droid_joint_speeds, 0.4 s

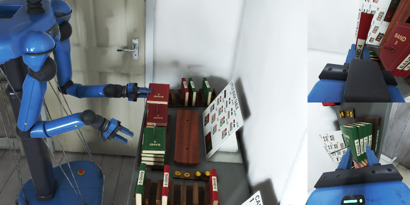R joints 4 -29 140 4 -57 -95, 429 -228 157, 81 0 -58, -58 0 -81, 43. L joints -28 -10 117 -52 -26 -42, 553 50 238, 99 -14 0, 0 0 -100, 22. Torso joints 620. Base. Camera 468 -1455 1209, 6 82 -57, 100 -6 2

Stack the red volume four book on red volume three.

[0.00, 0.00, 0.00, 0.00, 0.00, 0.00, 0.55, 0.00, -0.02, -0.09, -0.20, 0.06, 0.22, 1.00, 0.000, 0.000, 0.000, 0.000]
